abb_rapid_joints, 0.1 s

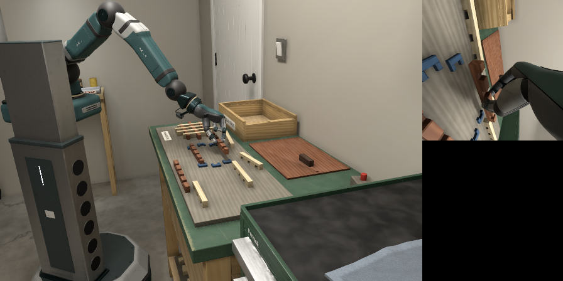R joints 93 46 97 -17 -52, 11 -678 64, -49 -40 -77, 59 -81 4, 2, tips 15 34 124, 16 58 125, 7 44 63. Torso joints 662. Base. Camera -1049 -1058 465, 88 34 -34, 35 -94 -4
MoveAbsJ [92.7,46.2,97.3,-16.8,-51.9], vmax, fine, tool0;
g_MoveTo 2.3;
Set_thumb [15.4,33.9,124.0];
Set_index [15.8,58.2,125.0];
Set_middle [6.8,44.2,62.7];
Set_torso [662.0];
Set_base [0.0,0.0,0.0];

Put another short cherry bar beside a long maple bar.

MoveAbsJ [92.5,47.5,96.9,-17.3,-51.8], vmax, fine, tool0;
g_MoveTo 0.0;
Set_thumb [16.2,42.3,121.4];
Set_index [17.0,50.0,122.2];
Set_middle [6.8,44.2,62.5];
